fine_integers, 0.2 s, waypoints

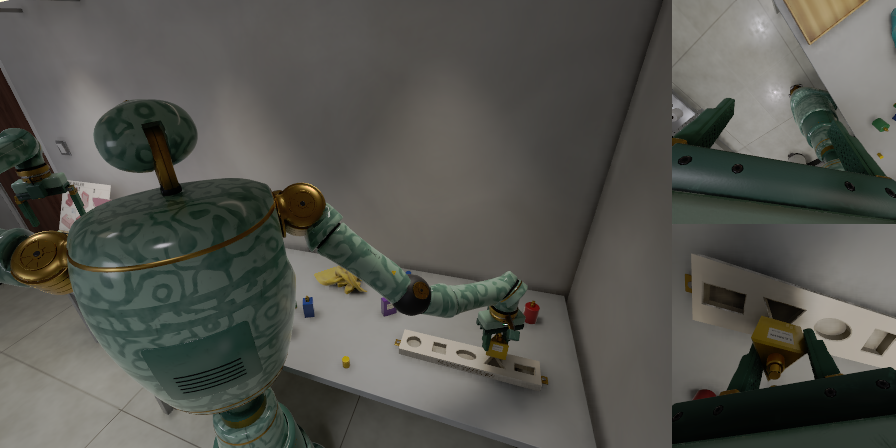R -114 -717 81, 2 0 -100, 19 98 0, 45. L 430 390 504, 0 0 -100, 0 -100 0, 110. Base. Camera -651 -135 899, 84 -23 -49, -31 -95 -8
-11356,-71715,8139,2938,31032,-6,4513,42965,38958,50444,31403,25,-36,11000,0,0,0

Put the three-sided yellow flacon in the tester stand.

-12466,-70733,7859,2819,31354,15,3527,42952,38994,50439,31399,23,-38,11000,8,4,-1
